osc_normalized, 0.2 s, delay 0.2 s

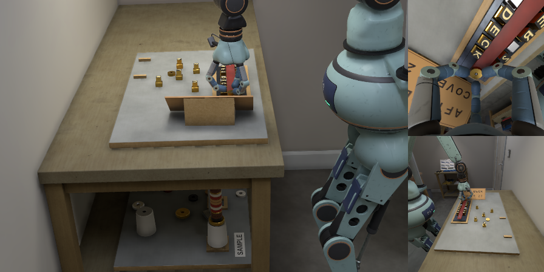R 373 99 54, 1 0 -100, -100 -8 -1, 25, tips 0 -21 132, 17 10 132, -18 10 133. Base. Camera 390 1538 722, 4 -87 -49, -100 -2 -4

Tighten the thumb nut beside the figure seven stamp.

[0.000, 0.000, 0.000, 0.000, 0.000, 0.000, 0.96, 0.000, 0.010, 0.000, -0.007, -0.002, 0.000, -0.006, -0.001, -0.002, 0.000, 0.000, 0.000]
